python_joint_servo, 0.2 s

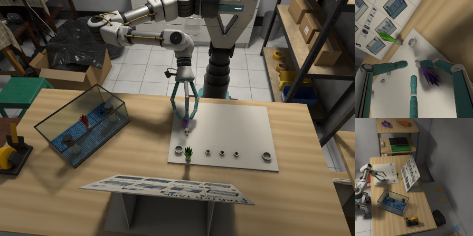R joints 85 63 -78 144 -141 78 69, 532 -139 74, 75 14 -65, -63 -17 -76, 33, tips 0 -23 200, 20 11 200, -20 11 200. Torso joints 237. Base. Camera 1099 -83 795, -61 -10 -79, -14 99 -2
arm.servo_j([1.483, 1.100, -1.358, 2.512, -2.453, 1.363, 1.212])
arm.gripper.move(0.033)
arm.move_thumb(0.000, -0.023, 0.200)
arm.move_index(0.020, 0.011, 0.200)
arm.move_middle(-0.020, 0.011, 0.200)
torso.move(0.237)
base.move(0.000, 0.000, 0.000)

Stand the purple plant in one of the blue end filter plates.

arm.servo_j([1.648, 1.097, -1.543, 2.514, -2.461, 1.317, 1.336])
arm.move_thumb(0.000, -0.023, 0.199)
